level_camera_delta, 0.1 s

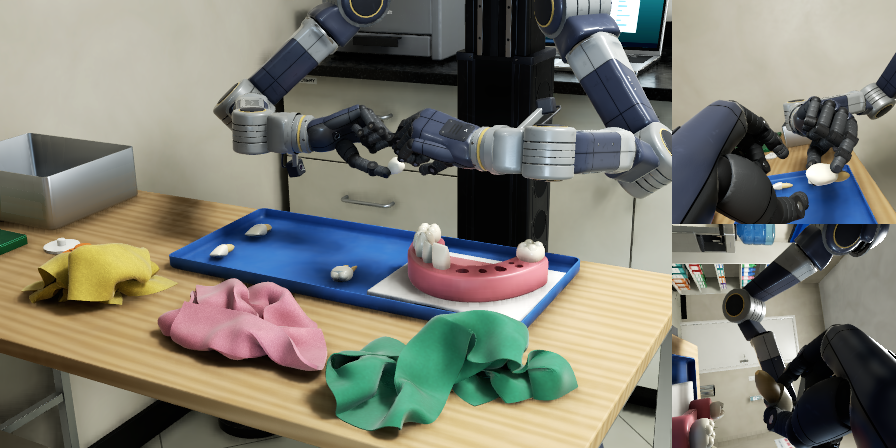R 69 408 1432, 62 41 -68, 77 -50 40, 10, tips 15 30 124, 15 65 125, 7 45 62, -11 42 56, -22 41 51. L 97 381 1372, -43 61 67, 73 67 -15, 22, tips 15 -21 124, 15 -73 125, 6 -43 74, -10 -40 66, -21 -39 60. Base. Camera 560, -1 33 94, 100 4 0

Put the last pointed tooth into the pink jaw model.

R510497501497493497490t501512497i501489497m500499501r500500500l501499501 L499503506504509507499t500500500i500500500m500500500r500500499l500500500 B500500500
